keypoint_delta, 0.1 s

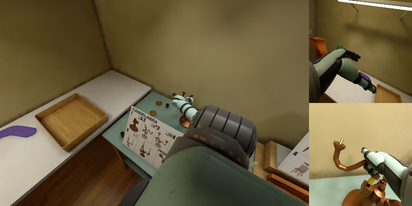R 265 666 667, 12 87 47, 94 -26 23, 0, tips 45 84 65, 19 39 47, 4 38 45. L -515 115 20, -21 44 87, 98 14 17, 81, tips 13 10 103, 18 -89 104, 3 -89 105. Base. Head -54 45. Camera 817, 0 71 71, 100 0 0

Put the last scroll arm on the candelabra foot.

R496505498509497503509496502t501501500i500502499m500503499 L500500500 B500500500
